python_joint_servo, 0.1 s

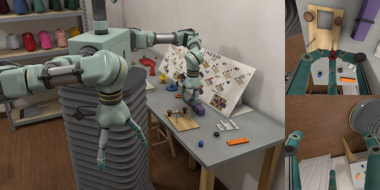R joints 7 101 6 114 -115 119 75, 327 -484 290, 0 0 -100, 0 100 0, 142, tips 0 -82 147, 71 41 147, -71 41 147. L joints 87 42 -97 120 -128 102 123, 414 174 122, -2 1 -100, 24 97 1, 15, tips 0 16 146, 13 -8 145, -13 -8 145. Torso joints 410. Base. Camera 623 -983 732, -34 83 -44, 93 37 -3
right.servo_j([0.115, 1.761, 0.098, 1.998, -2.010, 2.074, 1.309])
right.gripper.move(0.142)
right.move_thumb(0.000, -0.082, 0.147)
right.move_index(0.071, 0.041, 0.147)
right.move_middle(-0.071, 0.041, 0.147)
left.servo_j([1.511, 0.727, -1.685, 2.095, -2.226, 1.775, 2.155])
left.gripper.move(0.015)
left.move_thumb(0.000, 0.016, 0.146)
left.move_index(0.013, -0.008, 0.145)
left.move_middle(-0.013, -0.008, 0.145)
torso.move(0.410)
base.move(0.000, 0.000, 0.000)

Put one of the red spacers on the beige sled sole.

left.servo_j([1.503, 0.727, -1.688, 2.093, -2.232, 1.769, 2.157])
left.gripper.move(0.001)
left.move_thumb(0.000, 0.000, 0.138)
left.move_index(-0.005, 0.005, 0.133)
left.move_middle(0.005, 0.003, 0.134)
